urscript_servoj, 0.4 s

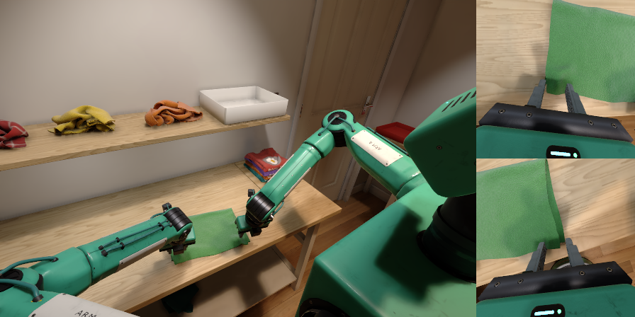R joints 99 18 -126 112 -117 65 -61, 534 -69 60, 35 -9 -93, -25 -97 0, 38. L joints 85 44 -108 108 59 -58 61, 603 179 60, 35 -10 -93, -26 -97 1, 38. Torso joints 635. Base. Camera 55 356 757, 69 -52 -51, -57 -82 7
servoj([1.7301, 0.3107, -2.2008, 1.9571, -2.0458, 1.1271, -1.0703]) # right
rq_move(167) # right
servoj([1.4823, 0.7598, -1.8885, 1.8862, 1.0382, -1.0158, 1.0591]) # left
rq_move(166) # left
set_torso([0.635])
set_base([0.000, 0.000, 0.0000])

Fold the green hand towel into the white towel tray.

servoj([1.7803, 0.3362, -2.1419, 1.9558, -1.8750, 1.1292, -1.1786]) # right
servoj([1.5591, 0.7446, -1.8761, 1.8846, 1.2164, -1.1029, 0.9895]) # left
set_torso([0.634])
